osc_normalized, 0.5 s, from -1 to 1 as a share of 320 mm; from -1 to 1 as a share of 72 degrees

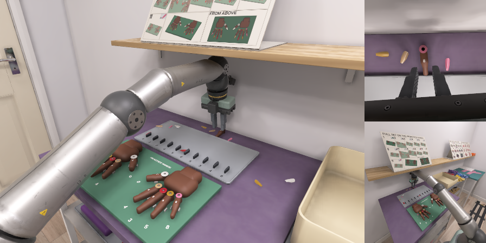R 775 -6 47, 17 1 -99, 6 -100 0, 24. Base. Camera 125 -398 414, 68 60 -42, 65 -76 -2

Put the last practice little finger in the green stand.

[0.010, 0.003, -0.080, 0.000, 0.000, 0.000, 1.00, 0.000, 0.000, 0.000]
